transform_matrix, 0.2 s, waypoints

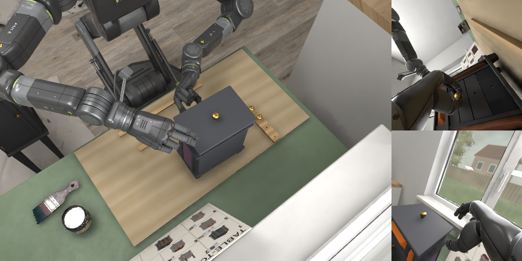R 619 -189 1088, 35 50 -79, 79 29 53, 60, tips 15 9 125, 24 84 125, 7 84 126, -10 40 66, -22 39 59. L 527 -69 935, 100 -5 0, 5 98 -18, 11, tips 15 -34 124, 24 -59 126, 6 -60 125, -10 -43 56, -21 -40 52. Base. Camera 926 -383 1887, -34 26 -90, 59 80 1
right matrix: -0.497 0.795 0.348 0.619 0.816 0.292 0.498 -0.189 0.294 0.532 -0.794 1.088; gripper: 0.060; thumb: 0.015 0.009 0.125; index: 0.024 0.084 0.125; middle: 0.007 0.084 0.126; ring: -0.010 0.040 0.066; little: -0.022 0.039 0.059
left matrix: -0.008 0.048 0.999 0.527 -0.176 0.983 -0.048 -0.069 -0.984 -0.176 0.001 0.935; gripper: 0.011; thumb: 0.015 -0.034 0.124; index: 0.024 -0.059 0.126; middle: 0.006 -0.060 0.125; ring: -0.010 -0.043 0.056; little: -0.021 -0.040 0.052
base: 0.000 0.000 0.000

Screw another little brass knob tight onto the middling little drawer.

right matrix: -0.497 0.795 0.348 0.619 0.817 0.293 0.498 -0.190 0.294 0.531 -0.795 1.087; thumb: 0.014 0.009 0.125; index: 0.024 0.085 0.125; little: -0.021 0.039 0.059
left matrix: -0.001 0.049 0.999 0.532 -0.175 0.983 -0.048 -0.069 -0.985 -0.175 0.008 0.935; gripper: 0.000; thumb: 0.016 -0.048 0.119; index: 0.023 -0.052 0.124; middle: 0.006 -0.054 0.122; ring: -0.011 -0.043 0.056; little: -0.020 -0.040 0.053
